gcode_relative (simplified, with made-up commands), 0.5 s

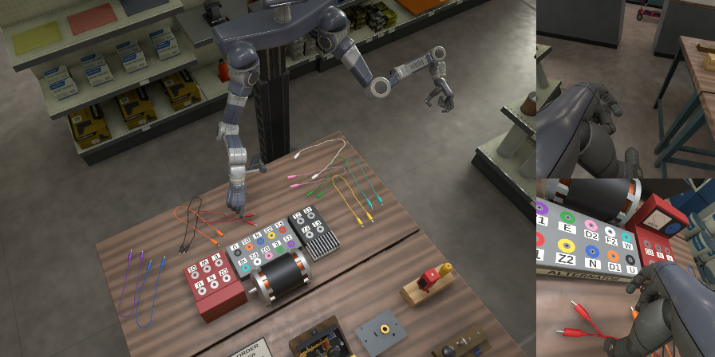R 473 -448 122, -1 -3 -100, 85 -52 0, 45, tips 15 4 124, 15 85 121, 6 43 74, -10 40 66, -21 39 59. L 499 501 206, 29 -62 -73, -91 -42 0, 30, tips 16 -16 108, 16 -78 110, 6 -43 74, -10 -40 66, -22 -39 59. Base. Camera 1266 -661 1587, -50 21 -84, 47 88 -5

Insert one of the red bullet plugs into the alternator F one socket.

T1 G91 G1 X-8.9 Y-8.3 Z-76.2 A19.6 B-12.2 C-17.6 S16.2
T1 M100 (thumb) 1.9 18.6 -13.8
T1 M100 (index) 2.1 -14.4 -6.3
T2 G91 G1 X0.0 Y0.0 Z0.0 A0.0 B0.0 C0.0 S18.4
T2 M100 (thumb) -0.3 -2.7 -0.1
T2 M100 (index) 1.1 8.2 0.0
